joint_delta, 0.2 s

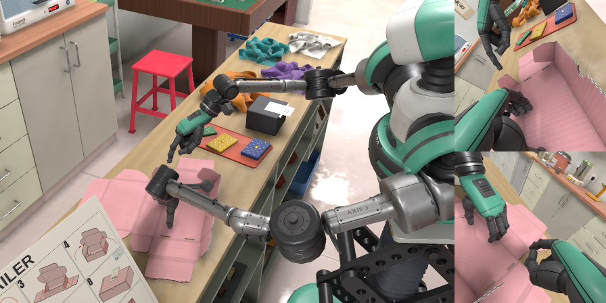R joints 50 41 -44 95 55 -64 20, 576 -149 80, -6 17 -98, 94 33 0, 0, tips 33 78 95, 29 110 122, 5 40 64, -10 38 59, -22 37 55. L joints 72 17 -71 52 95 -60 -58, 602 23 17, 2 0 -100, -18 98 -1, 65, tips 14 -6 124, 20 -86 125, 4 -87 125, -12 -90 122, -27 -92 108. Torso joints 251. Base. Camera 410 885 873, 5 -80 -59, -99 -10 5

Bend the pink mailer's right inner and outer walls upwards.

R465577514557502508519500t501499500i499499500m500500500r500500499l501500500 L491488495473499502484503t501501500i501498501m500498500r500500500l500500500 T499
